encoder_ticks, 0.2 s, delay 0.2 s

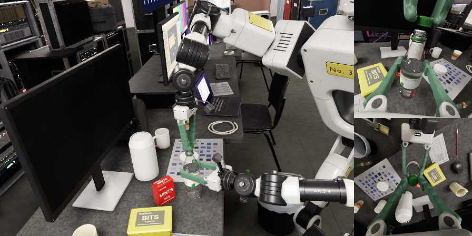R joints -30 146 54 93 -71 25 -153, 605 -325 315, 0 0 -100, 88 47 0, 30. L joints 77 -8 -69 56 -19 7 -141, 607 -330 199, 21 -96 -18, -98 -21 0, 58. Torso joints 445. Camera 1073 339 833, -48 -75 -45, -81 58 -9
1708,3714,2658,3108,1241,2335,312,30,2929,1953,1258,2691,1837,2132,446,58,445

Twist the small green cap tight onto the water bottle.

1705,3715,2655,3102,1244,2335,309,0,2929,1953,1258,2692,1836,2131,446,48,445
